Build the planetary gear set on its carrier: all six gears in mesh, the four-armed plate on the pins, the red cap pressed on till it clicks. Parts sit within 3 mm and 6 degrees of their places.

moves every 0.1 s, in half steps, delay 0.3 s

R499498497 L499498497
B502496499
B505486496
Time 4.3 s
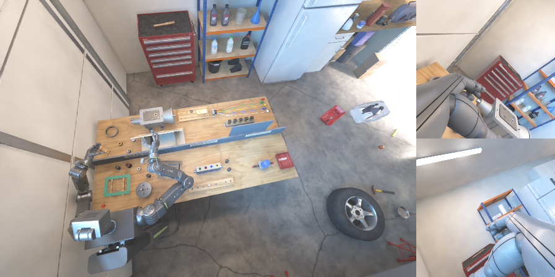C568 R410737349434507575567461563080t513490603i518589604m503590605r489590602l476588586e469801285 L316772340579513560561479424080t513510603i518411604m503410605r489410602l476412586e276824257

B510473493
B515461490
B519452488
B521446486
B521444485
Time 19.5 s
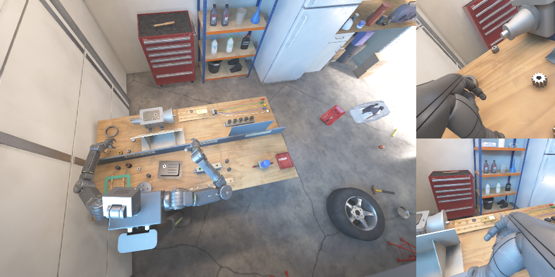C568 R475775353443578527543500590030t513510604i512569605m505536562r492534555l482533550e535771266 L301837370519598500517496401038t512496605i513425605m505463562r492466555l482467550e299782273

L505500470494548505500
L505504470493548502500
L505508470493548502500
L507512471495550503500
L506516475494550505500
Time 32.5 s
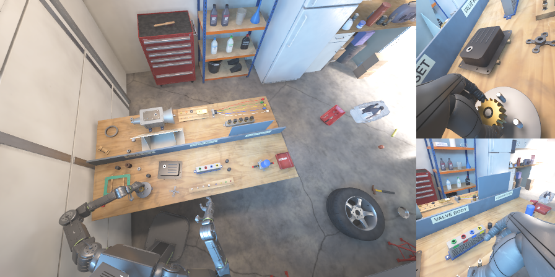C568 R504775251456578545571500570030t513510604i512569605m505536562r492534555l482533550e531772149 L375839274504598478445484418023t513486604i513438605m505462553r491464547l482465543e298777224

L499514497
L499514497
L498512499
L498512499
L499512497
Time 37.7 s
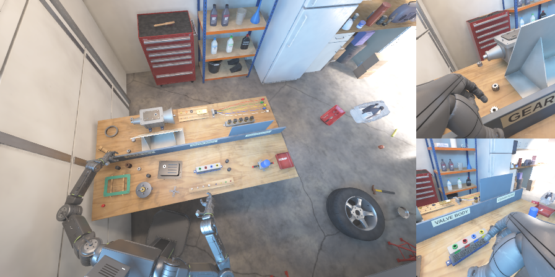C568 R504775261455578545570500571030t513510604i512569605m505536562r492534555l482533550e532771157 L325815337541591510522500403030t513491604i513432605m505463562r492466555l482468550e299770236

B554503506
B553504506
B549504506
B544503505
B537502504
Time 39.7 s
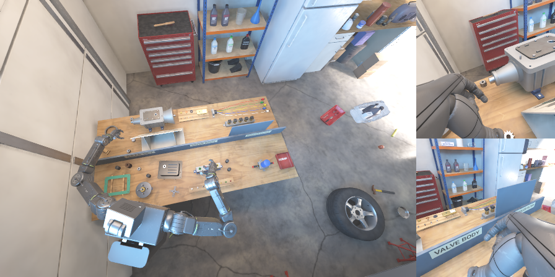C568 R508775315454578543568500574030t513510604i512569605m505536562r492534555l482533550e540772214 L326815384541591511526500403030t513491604i513432605m505463562r492466555l482468550e303770282

L499600497
L499598497
L499588496
L499572496
L499546496
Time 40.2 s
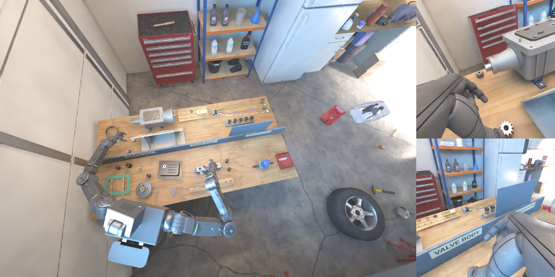C568 R508775315454578542568500574030t513510604i512569605m505536562r492534555l482533550e540772214 L326832384541591511526500403030t513491604i513432605m505463562r492466555l482468550e306776283

hold
hold
hold
L501498498
hold
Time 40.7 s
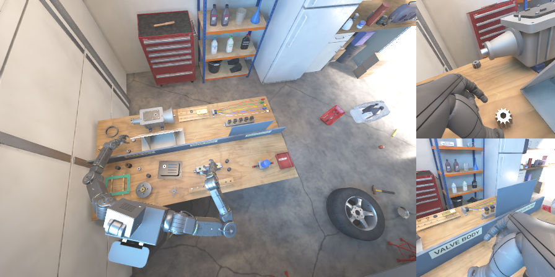C568 R508775315454578542568500574030t513510604i512569605m505536562r492534555l482533550e540772214 L325844384541591511526500403030t513491604i513432605m505463562r492466555l482468550e312782285

hold
L508516507
L514534515
L521548521
L521552521
L517546518
L514540510t500497500i500503500
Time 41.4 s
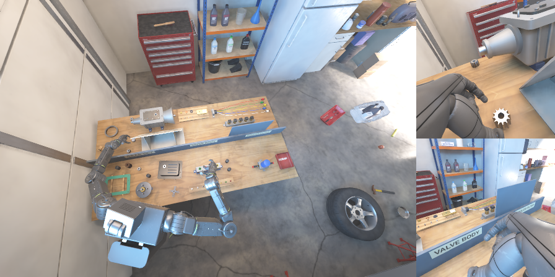C568 R508775315454578542568500574030t513510604i512569605m505536562r492534555l482533550e540772214 L327847386541591511526500403030t513491604i513432605m505463562r492466555l482468550e314784287

L507534504t500494500i500505500
L504528501
L503520499t500495500i500505500
Lt500496500i500505500
L499502497i500505500
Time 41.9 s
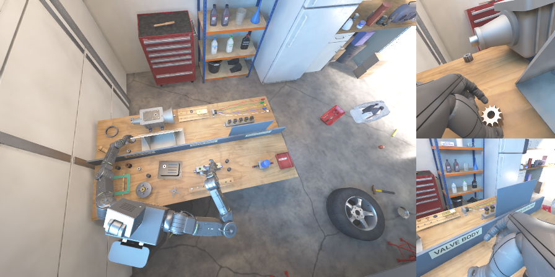C568 R508775315454578542568500574030t513510604i512569605m505536562r492534555l482533550e540772214 L330857389541591511526500403025t513487604i513435605m505463562r492466555l482468550e325788293

Lt500496500i500505500
Lt500501500i500505500
Lt500499500i500502500
Lt500494499i501506499m500500499r500500499l500500499
Lt500492499m500500497r500500497l501500498
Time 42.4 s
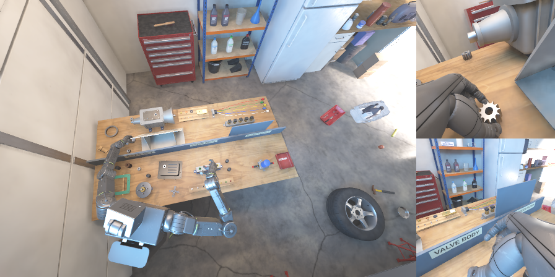C568 R508775315454578542568500574030t513510604i512569605m505536562r492534555l482533550e540772214 L330859389541591511526500403018t513483604i513441606m505463562r492466555l482468550e327789294

Lt500491498i500507498
Li500507498m500500497l501500498
Lm500500497r500500498l500500498
Lt501493499r500500498
L501482498m500500497r500500498l500500498
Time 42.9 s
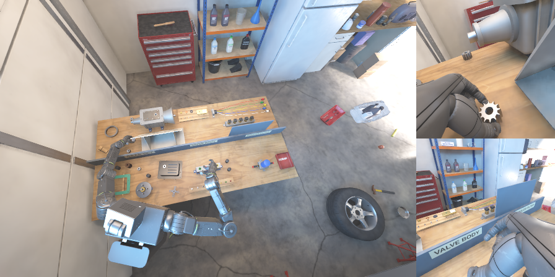C568 R508775315454578542568500574030t513510604i512569605m505536562r492534555l482533550e540772214 L330859389541591511526500403016t513482604i513443605m505463560r492466553l483468548e327789294

L501456498
L499424496501498498500
L500396494501496498500t500492499r500499499l500499499e423452470
L503378490501492496500t500490498i501509498m500499499r500499498
L505366489502490494500t501489498i502511498m500499498l501499499
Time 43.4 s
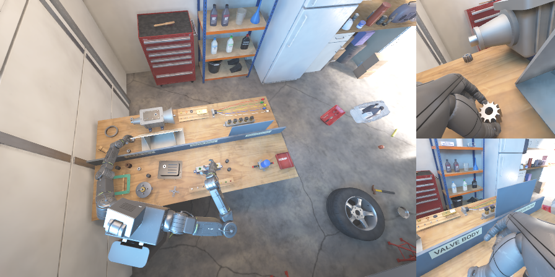C568 R508775315454578542568500574030t513510604i512569605m505536562r492534555l482533550e540772214 L330855389541591511526500403016t513482604i512443605m505463556r492467551l482467546e325788293

L508360488502490494500t501487498i502512497r500499498l500499499
L509358486502490494500t501486497i502514496l500499499
L512356483502490494500t502485496i502515495m500500499l500499499
L515356478502490494500r500499499l500499499
L519358472502490494500
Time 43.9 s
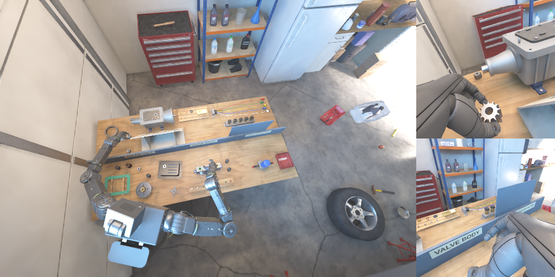C568 R508775315454578542568500574030t513510604i512569605m505536562r492534555l482533550e540772214 L331830388542590515532500405016t512481604i513443605m505462554r492465548l482466544e310778287

L523360465502490494500i502514496
L529362459502490494500
L536368452502490494500
L543376442502490494500e479452481
L552384432502490494500e479452479
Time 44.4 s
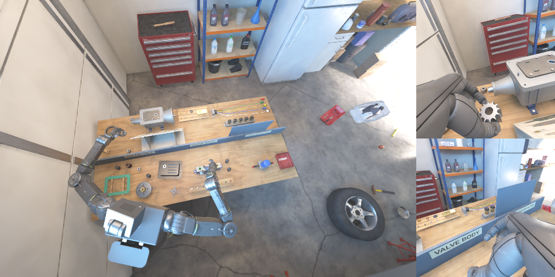C568 R508775315454578542568500574030t513510604i512569605m505536562r492534555l482533550e540772214 L334801383544588519539500408015t513481604i513444605m506462553r492464547l482465543e301767281

L562402421502490494500
L570428409500490494500
L569464410499490496500
L556500425499492496500
L539520449
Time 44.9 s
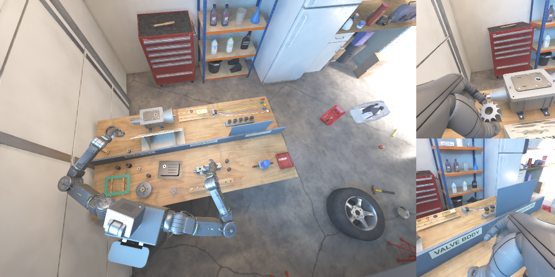C568 R508775315454578542568500574030t513510604i512569605m505536562r492534555l482533550e540772214 L344777371545586524546501411015t513481604i512444605m506462553r492464547l482465543e296757276

L521518473
L508508488501500498500
L502502494
hold
hold
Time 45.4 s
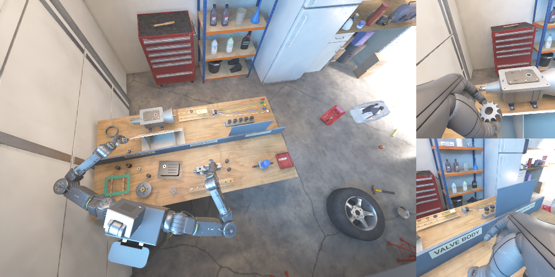C568 R508775315454578542568500574030t513510604i512569605m505536562r492534555l482533550e540772214 L354777359546585526551499414015t513481604i512444605m506462553r492464547l482465543e294754272

hold
B500494505
B499484515
B499472526
Lt500485497 B499461535
B500452542
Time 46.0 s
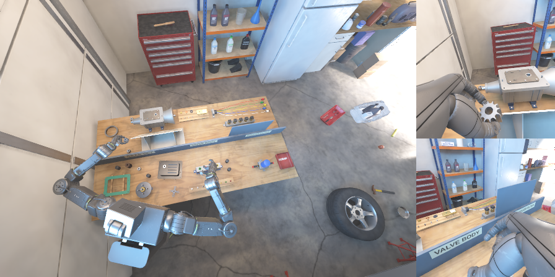C568 R508775315454578542567500574030t513510604i512569605m505536562r492534555l482533550e541772214 L353778358546585527551499414015t513481604i512444605m506462553r492464547l482465543e294754271

B500446548
B500442552
B500440555
B500440555
B500442552
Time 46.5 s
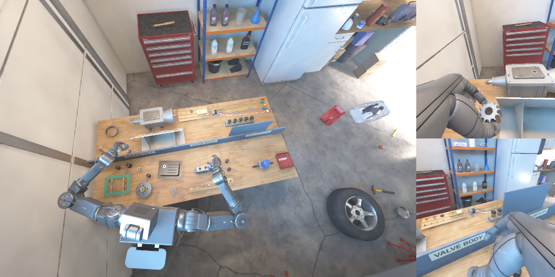C568 R515775323448578535556500583030t513510604i512569605m505536562r492534555l482533550e561772228 L357777345542585533562500422015t512481604i512444605m506462553r492464547l482465543e309754251

B500447547
B500454541
B499463534
B499473525
B500485514
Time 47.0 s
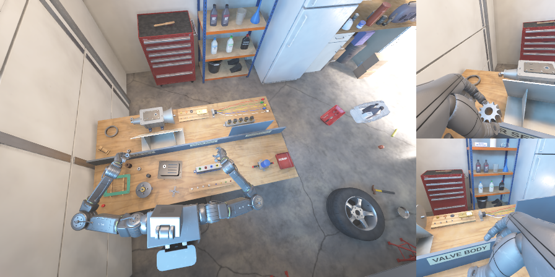C568 R524775337442578524539500592030t513510604i512569605m505536562r492534555l482533550e587771254 L364777327534585541577500436015t512481604i512444605m506462553r492464547l482465543e336754225

B499493506
B496492508
Lt502485497 B491482518
B486470529
B482459538
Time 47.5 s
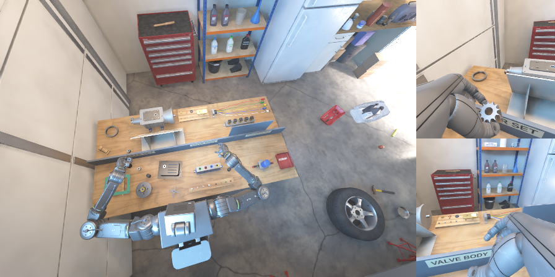C568 R526775344440578519531500595030t513510604i512569605m505536562r492534555l482533550e596771265 L368778320531585543582500442015t512481604i512444605m506462553r492464547l482465543e348753216

B479451546
B477445552
B475442555
B475442555
B476444554
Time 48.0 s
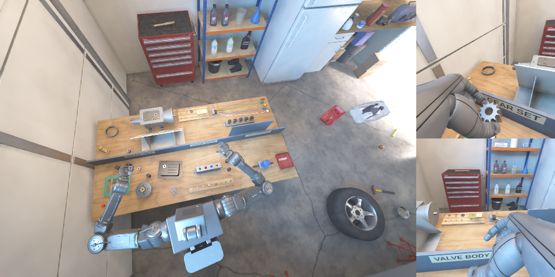C568 R529775345438578512520500598030t513510604i512569605m505536562r492534555l482533550e608772275 L375777303526585547588500452015t512481605i512444605m506462553r492464547l482465543e368754198

B478447550
B480453544
B484462537
B488472528
B492483517
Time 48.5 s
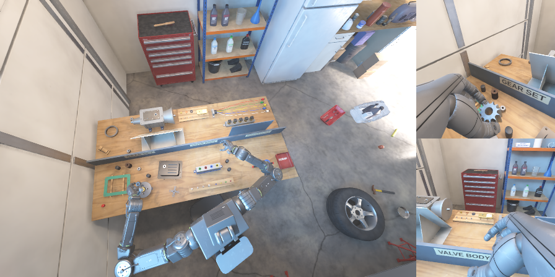C568 R535775348437578500499500600030t513510604i512569605m505536562r492534555l482533550e626771297 L392778276516585551596500471015t512481605i512444605m506462553r492464547l482465543e407754172

hold
hold
Lt503485496
hold
hold
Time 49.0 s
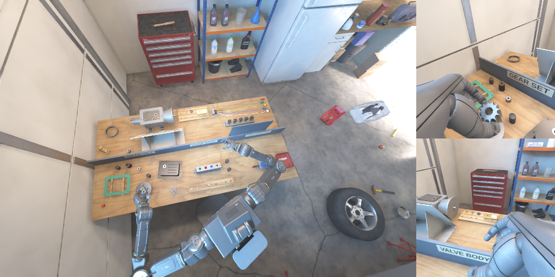C568 R537775351437578494490500600030t513510604i512569605m505536562r492534555l482533550e633771307 L402777266511585552598500480015t512481605i512444605m506462553r492464547l482465543e425754163

L504498499
L486514498497498501500
L461536496496496501500
L443562495496494501500
L437582495496492501500
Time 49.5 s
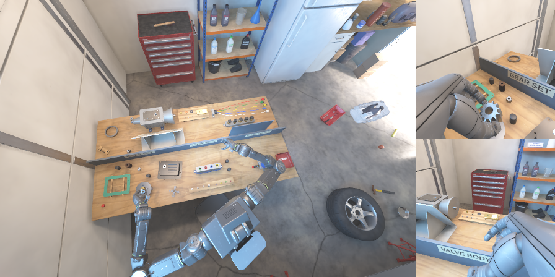C568 R536775351437578494491500600030t513510604i512569605m505536562r492534555l482533550e632772307 L401778266511585552598500480015t514481604i512444605m506462553r492464547l482465543e425754163

L437598493493490502500
L441606494492490504500t500485496
L447610494491490503500
L453616496491490501500
L459618496491490501500
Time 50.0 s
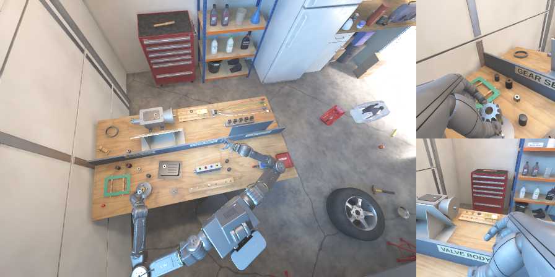C568 R536775351437578494491500600030t513510604i512569605m505536562r492534555l482533550e633772307 L390791265509586550599499484015t514481604i512443605m506462553r492464547l482465543e424758165

L468620496493490502500
L478614497492490504500
L488606498495492503500
L495592496495494503500e507540525
L499574497e507530519
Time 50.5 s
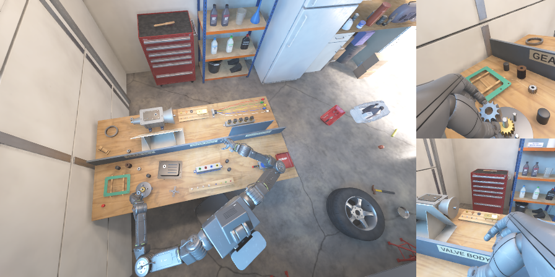C568 R536775351437578494491500600030t513510604i512569605m505536562r492534555l482533550e633772307 L380815265505589545600499490015t513481604i512443605m506462553r492464547l482465543e425768171

L501546498
L503522499
hold
hold
hold
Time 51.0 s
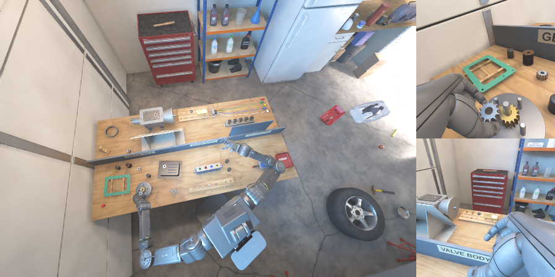C568 R536775351437578494491500600030t513510604i512569605m505536562r492534555l482533550e633772307 L378833265502591542600500494015t513481604i512443605m506462553r492464547l482465543e426776175

L501500498
L499502497
L495504496500502500500
L495508496
L497508497
L499510497
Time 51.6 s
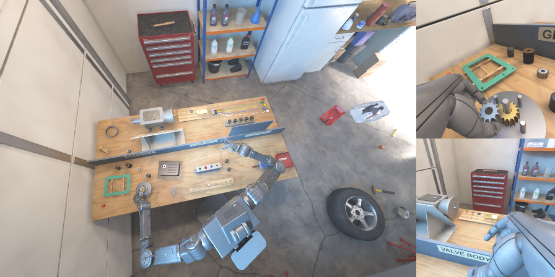C568 R536775351437578494491500600030t513510604i512569605m505536562r492534555l482533550e633772307 L378834265502591542600500494015t513481604i512443605m506462553r492464547l482465543e426776175

L501512498
L501512498
L501512498
L501512498
L501512498
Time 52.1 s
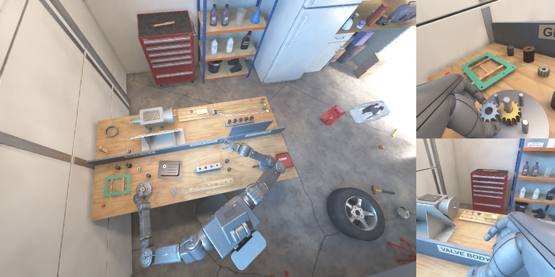C568 R536775351437578494491500600030t513510604i512569605m505536562r492534555l482533550e633772307 L377837264503591542600500493015t513481604i512443605m506462553r492464547l482465543e426777176

L501512498
L503512499
L503512499
L503512499
L501512498
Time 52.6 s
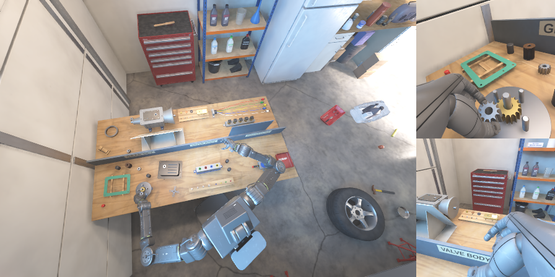C568 R536775351437578494491500600030t513510604i512569605m505536562r492534555l482533550e633772307 L376840264503591542600500493015t513481604i512443605m506462553r492464547l482465543e427779177

L501512498
L501512498
L503512499
L503512499
L503512499
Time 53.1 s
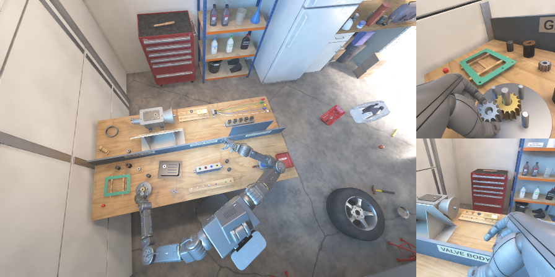C568 R536775351437578494491500600030t513510604i512569605m505536562r492534555l482533550e633772307 L377843264503591542600500493015t513481604i512443605m506462553r492464547l482465543e427780178

L501512498
L501512498
hold
L503504497
hold
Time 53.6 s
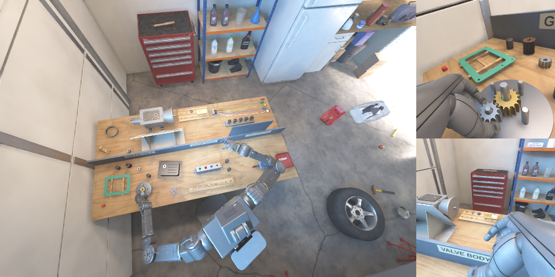C568 R536775351437578494491500600030t513510604i512569605m505536562r492534555l482533550e633772307 L377846264503591542600500493015t513481604i512443605m506462553r492464547l482465543e428782178

hold
L501500498
Lt499486497
hold
L501500498
hold
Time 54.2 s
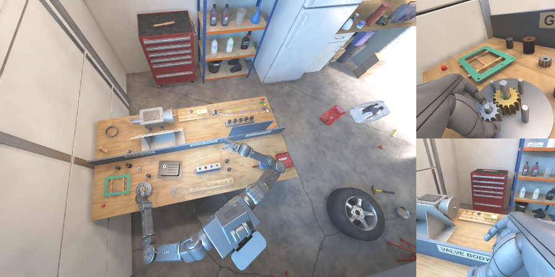C568 R537775351437578494491500600030t513510604i512569605m505536562r492534555l482533550e633772307 L377846264502591542600500493015t513480604i513443605m506462553r492464547l482465543e428782179

L501500498
Lt500490498i501510498
L501498498t500498500i500502500
Lt500501500i500499500
Lt500502500i500499500
Lt500502500i500498500
Lt500502500i500498500
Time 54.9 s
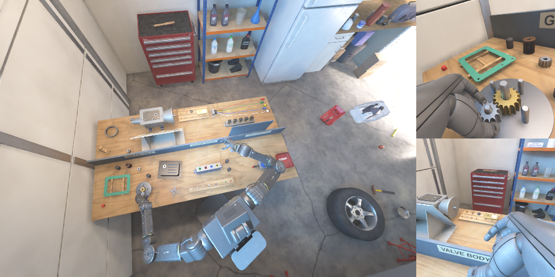C568 R536775351437578494491500600030t513510604i512569605m505536562r492534555l482533550e633772307 L377846264502591542600500493016t512482604i512442606m506462553r492464547l482465543e428782178

Lt500504500i500496500
Lt500503500
Lt500501500i500497500m500501504r500500501l500502502
R501500498 Lm500500505r500502505l500501502
R484510504500498500500 L501480498t501499500m500500505r500501504l500502505
R460528513500494500500 L501454498m500500505
R439552523499490502500e464498537 L509432492503502499500t501504500i501495500m500501504r500500502l500500503
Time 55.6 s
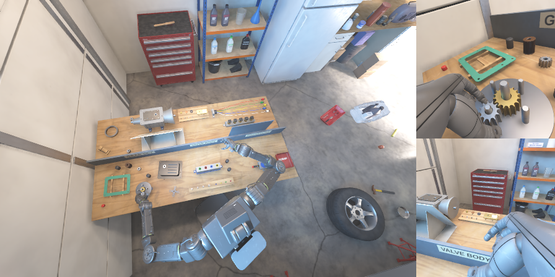C568 R536775351437578494491500600030t513510604i512569605m505536562r492534555l482533550e633772307 L377846264502591542600500493023t512486605i512437606m506462553r492464548l482465543e428782178

R425576531499488502500e441542534 L520422483506504500500m500501504l501500501
R419596532499486502500 L539420462511506499500t500504500i500496500l501500501
R418608529501484503500 L558422442517508499500r500500502
R426616523501484503500 L575428427520510498500l500500501
R438622519502484501500 L585434420522512496500l500500501
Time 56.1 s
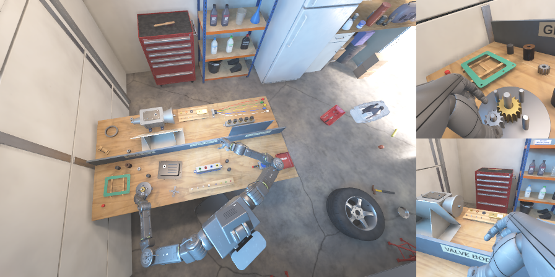C568 R528782354437578491486501599030t513510604i512569605m505536562r492534555l482533550e628771312 L378837263503590543600500493027t513488605i513433606m506464561r492466553l482467548e427777175

R454616513502486501500 L590442417520512496500r500500501
R472604510502490501500 L592446419520512496500
R486574506501494503500 L586456426519512493500
R495542503 L576464436517510493500
R500516500500498500500 L554476454
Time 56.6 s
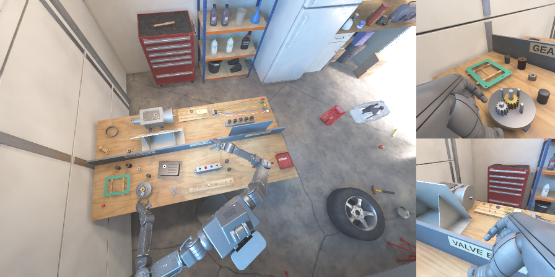C568 R513806359438577484475500597030t513510604i512569605m505536562r492534555l482533550e615787313 L391822249506584554599502487029t513490605i512432606m505464562r492466554l482467550e429756156

L532488472506504495500
hold
hold
hold
hold
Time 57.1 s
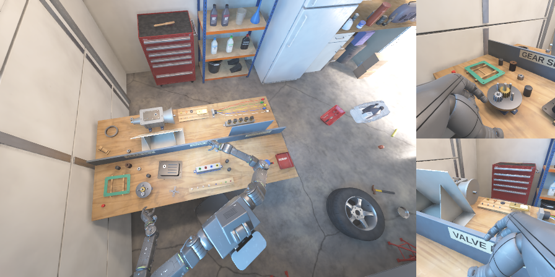C568 R511815360438577482472500596030t513510604i512569605m505536562r492534555l482533550e612791311 L404815238511578562598500482029t513490605i512432606m505464562r492466555l482467550e433734150

R503500499
B497498501
B492494503
B487490504
B482486506
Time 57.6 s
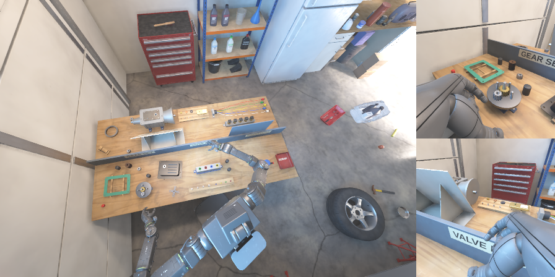C568 R511815360439577482472500596030t513510604i512569605m505536562r492534555l482533550e612791311 L405815238512578562598500481029t513490605i512432606m505464562r492466555l482467550e433734150

B477483508
B473479509
B469476510
B465473512
B461470513
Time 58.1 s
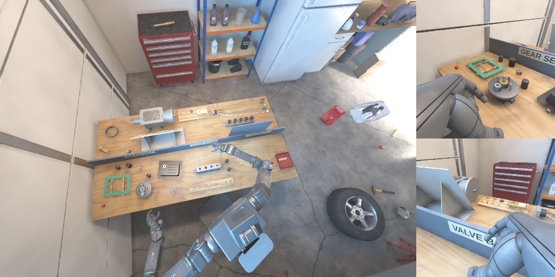C568 R519815356439577480470500595030t513510604i512569605m505536562r492534555l482533550e620791310 L416815231511578562599500484029t513490605i512432606m505464562r492466555l482467550e444734145

B458467514
B455465516
L504496499 B452462517
B449460517
B447459518
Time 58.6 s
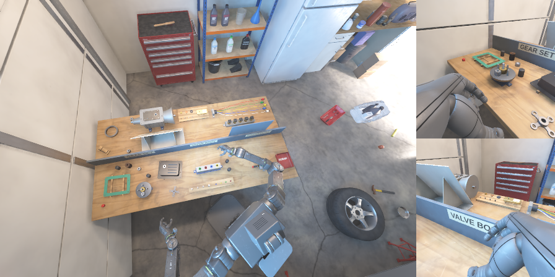C568 R538815348440577477465500594030t513510604i512569605m505536562r492534555l482533550e640791307 L440815219508578563599500488029t513490605i512432606m505464562r492466555l482467550e472734134

B446458519
B444456519
B443455519
B443455520
B443455520
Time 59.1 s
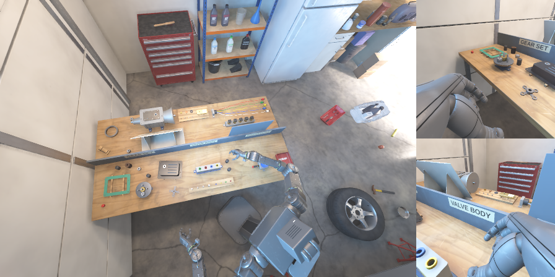C568 R564815339442577473459500591030t513510604i512569605m505536562r492534555l482533550e668791305 L476815203503578563600500495029t513490605i512432606m505464562r492466555l482467550e512734121

B443456519
B444456519
B445457519
B446458519
B448460518
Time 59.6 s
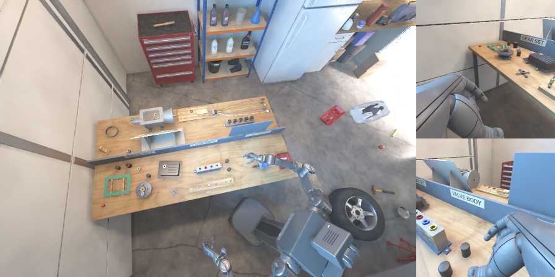C568 R594815331444577469452500588030t513510604i512569605m505536562r492534555l482533550e699791304 L516815188499578563600500503029t513490605i512432606m505464562r492466555l482467550e558734109

B451462517
B454464515
B457466514
B460469514
B463472513
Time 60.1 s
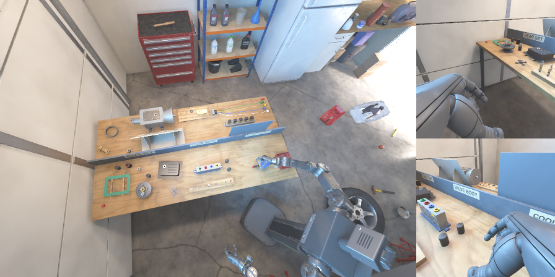C568 R621815325446577465446500584030t513510604i512569605m505536562r492534555l482533550e728791306 L553815177494578563600500510029t513490605i512432606m505464562r492466555l482467550e600734102

B467475511
B472478509
B476481508
B481485507
B485489505
